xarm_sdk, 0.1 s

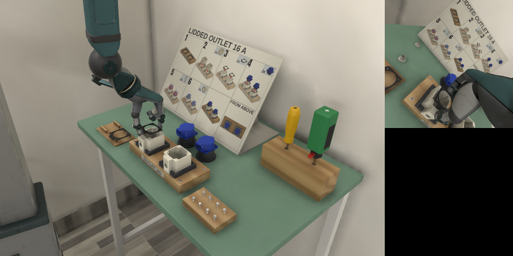R 87 -431 96, -14 2 -99, 22 -97 -5, 33, tips 15 13 125, 15 78 126, 6 43 72. Base. Camera -684 -176 608, 75 -38 -54, -44 -90 1
arm.set_servo_cartesian([87.4, -430.8, 96.1, -177.0, 7.3, 13.4])
arm.set_gripper_position(293)
arm.move_thumb(15.3, 12.5, 124.6)
arm.move_index(15.0, 77.8, 125.7)
arm.move_middle(6.1, 43.4, 72.4)
base.move(0.0, 0.0, 0.0)

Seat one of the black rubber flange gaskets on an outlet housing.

arm.set_servo_cartesian([88.1, -430.5, 93.1, -177.0, 7.4, 13.4])
arm.set_gripper_position(280)
arm.move_thumb(15.2, 13.6, 124.5)
arm.move_index(15.0, 76.6, 125.6)
arm.move_middle(6.1, 43.4, 73.0)
base.move(-0.1, 0.0, 0.0)
